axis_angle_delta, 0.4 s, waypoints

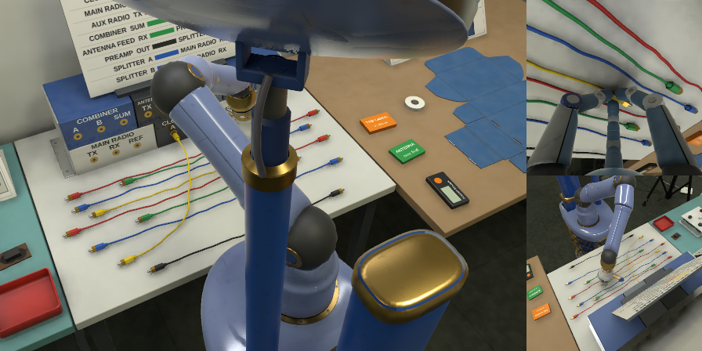R 506 -142 19, 0 -17 -98, -1 -98 17, 7, tips 0 -12 144, 11 5 145, -11 4 145. Base. Camera -390 350 1024, 59 -34 -73, -49 -87 2

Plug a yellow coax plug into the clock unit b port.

position: 0.0 0.1 0.2; rotation: -1.00 -0.03 0.00 2.3; gripper: 0.0; thumb: 0.0 0.4 -0.1; index: -0.9 -0.4 -0.5; middle: 0.9 -0.4 -0.5
base: 0.0 0.0 0.0
